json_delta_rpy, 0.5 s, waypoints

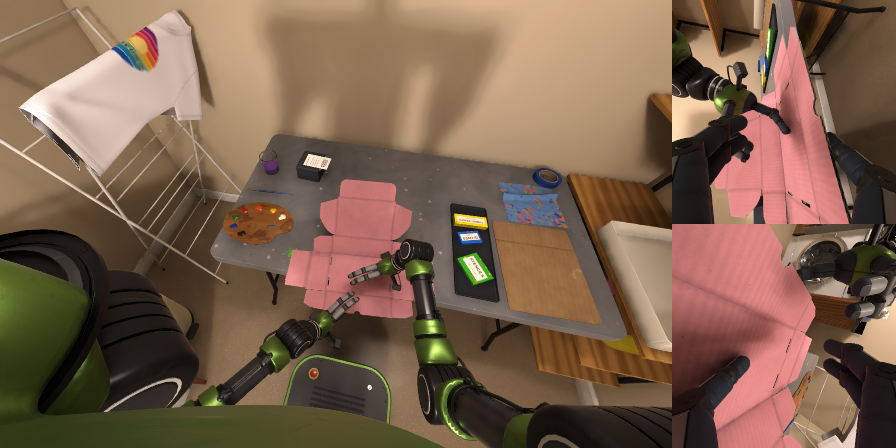R 440 3 814, -32 78 -54, -46 38 81, 80, tips 0 -46 146, 12 51 146, -12 51 146. L 343 23 811, 75 -61 -26, -20 17 -97, 80, tips 0 50 146, 12 -47 147, -12 -47 146. Base. Camera 97 15 1650, 55 12 -83, 21 -98 0

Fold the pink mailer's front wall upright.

{"right": {"position": {"x": -9.5, "y": -2.3, "z": -11.5}, "rotation": {"roll": -1.0, "pitch": -3.5, "yaw": 9.3}, "grip": 0.93, "thumb": {"thumb_x": 0.0, "thumb_y": -36.6, "thumb_z": -9.1}, "index": {"index_x": 0.0, "index_y": 0.3, "index_z": 0.0}, "middle": {"middle_x": 0.0, "middle_y": 0.3, "middle_z": 0.0}}, "left": {"position": {"x": 51.3, "y": 29.7, "z": 56.2}, "rotation": {"roll": -0.1, "pitch": -0.1, "yaw": -0.5}, "grip": 0.53, "thumb": {"thumb_x": 0.0, "thumb_y": -3.3, "thumb_z": -0.3}, "index": {"index_x": 0.0, "index_y": 0.0, "index_z": -0.5}, "middle": {"middle_x": 0.0, "middle_y": 0.2, "middle_z": 0.2}}}
